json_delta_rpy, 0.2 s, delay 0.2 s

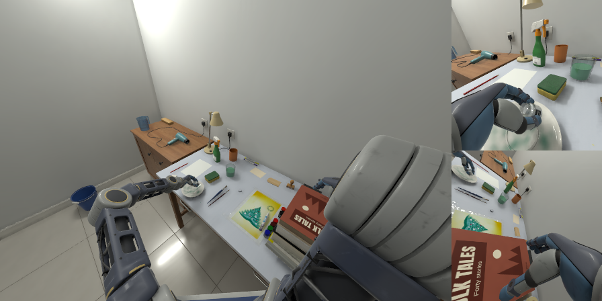R 496 -381 347, 0 0 -100, 100 0 0, 81, tips 13 -10 103, 18 89 104, 3 90 105, -11 90 102. L 867 158 59, 11 -66 -75, -99 -16 0, 21, tips 13 -23 104, 20 -56 106, 5 -57 105, -8 -36 47. Camera 151 -4 795, 83 -4 -56, -5 -100 0

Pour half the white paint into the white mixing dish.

{"left": {"position": {"x": 0.4, "y": 0.5, "z": -0.5}, "rotation": {"roll": -4.3, "pitch": -0.7, "yaw": 0.0}, "grip": 0.08}}
